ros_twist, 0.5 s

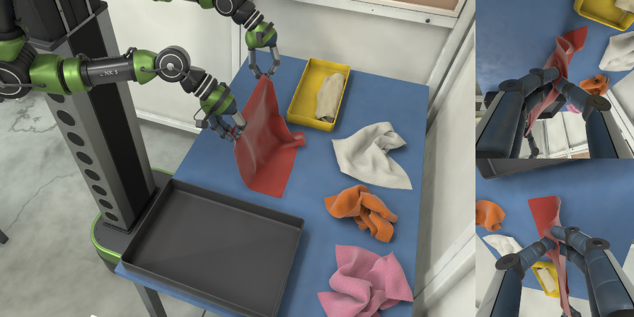R 417 -94 204, 28 13 -95, -96 7 -27, 0, tips 0 -6 145, 12 3 146, -12 4 146. L 417 162 205, 28 -30 -91, 94 26 21, 0, tips 0 5 146, 12 -4 146, -12 -4 148. Base. Camera 678 -722 892, -24 61 -75, 93 37 0

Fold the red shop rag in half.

right_twist: {linear: {x: -0.095, y: 0.001, z: -0.052}, angular: {x: 0.00, y: 0.11, z: 0.00}}
right_gripper: {position: 0.000}
right_thumb: {thumb_x: 0.000, thumb_y: 0.000, thumb_z: 0.000}
right_index: {index_x: 0.000, index_y: 0.000, index_z: 0.000}
right_middle: {middle_x: 0.000, middle_y: 0.000, middle_z: 0.000}
left_twist: {linear: {x: -0.093, y: 0.000, z: -0.051}, angular: {x: -0.01, y: 0.11, z: -0.04}}
left_gripper: {position: 0.000}
left_thumb: {thumb_x: 0.000, thumb_y: 0.000, thumb_z: 0.000}
left_index: {index_x: 0.000, index_y: 0.000, index_z: 0.000}
left_middle: {middle_x: 0.000, middle_y: 0.000, middle_z: 0.000}
cmd_vel: {linear: {x: 0.000, y: 0.000}, angular: {z: 0.000}}
